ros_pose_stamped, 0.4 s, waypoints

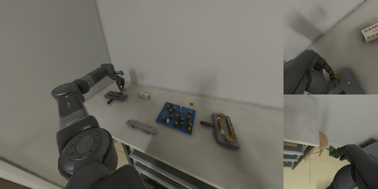R 319 -387 242, 0 0 -100, 100 0 0, 96, tips 15 -12 123, 21 106 124, 4 106 125, -13 107 122, -28 104 102. L 312 764 86, -11 -7 -99, -85 -51 13, 2, tips 15 -35 124, 16 -58 125, 7 -45 63, -10 -43 56, -22 -42 51. Base. Head 56 32. Camera 83 75 501, 43 70 -57, 82 -57 -7
right_pose: {position: {x: 0.3186, y: -0.3871, z: 0.2418}, orientation: {x: 0.706, y: 0.708, z: 0.000, w: 0.000}}
right_gripper: {position: 0.0960}
right_thumb: {thumb_x: 0.0150, thumb_y: -0.0120, thumb_z: 0.1231}
right_index: {index_x: 0.0211, index_y: 0.1056, index_z: 0.1242}
right_middle: {middle_x: 0.0039, middle_y: 0.1063, middle_z: 0.1253}
right_ring: {ring_x: -0.0125, ring_y: 0.1067, ring_z: 0.1216}
right_little: {little_x: -0.0282, little_y: 0.1044, little_z: 0.1022}
left_pose: {position: {x: 0.3123, y: 0.7637, z: 0.0858}, orientation: {x: 0.868, y: -0.493, z: -0.028, w: 0.057}}
left_gripper: {position: 0.0018}
left_thumb: {thumb_x: 0.0150, thumb_y: -0.0347, thumb_z: 0.1239}
left_index: {index_x: 0.0158, index_y: -0.0584, index_z: 0.1252}
left_middle: {middle_x: 0.0068, middle_y: -0.0446, middle_z: 0.0631}
left_ring: {ring_x: -0.0105, ring_y: -0.0425, ring_z: 0.0556}
left_little: {little_x: -0.0221, little_y: -0.0419, little_z: 0.0507}
base: {forward: 0.0000, left: 0.0000, turn_left: 0.000}
head: {pan: 0.969, tilt: 0.561}

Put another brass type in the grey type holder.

right_pose: {position: {x: 0.3188, y: -0.3874, z: 0.2419}, orientation: {x: 0.707, y: 0.708, z: 0.000, w: -0.001}}
left_pose: {position: {x: 0.2886, y: 0.8068, z: 0.0778}, orientation: {x: 0.874, y: -0.481, z: -0.033, w: 0.061}}
left_gripper: {position: 0.0000}
left_thumb: {thumb_x: 0.0167, thumb_y: -0.0485, thumb_z: 0.1194}
left_index: {index_x: 0.0182, index_y: -0.0454, index_z: 0.1205}
left_middle: {middle_x: 0.0067, middle_y: -0.0446, middle_z: 0.0631}
left_ring: {ring_x: -0.0107, ring_y: -0.0428, ring_z: 0.0554}
left_little: {little_x: -0.0214, little_y: -0.0411, little_z: 0.0513}
base: {forward: 0.0002, left: -0.0002, turn_left: 0.000}
